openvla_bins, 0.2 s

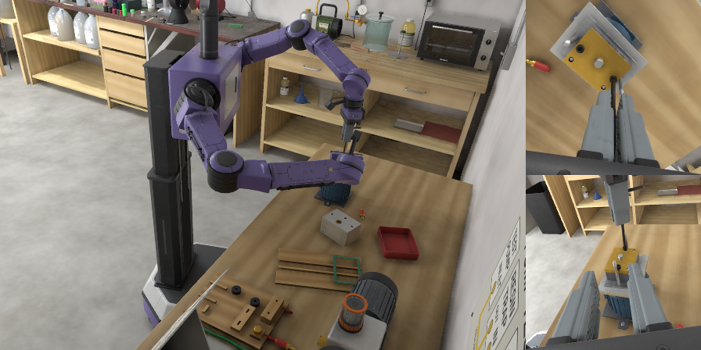R 258 -62 1384, 11 -23 97, 99 12 -9, 29. L 301 -134 1560, -6 84 54, -10 -54 84, 8. Base. Camera 934, 6 -85 -53

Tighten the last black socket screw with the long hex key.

128 128 128 128 128 128 80 128 126 126 126 145 139 0 128 128 128
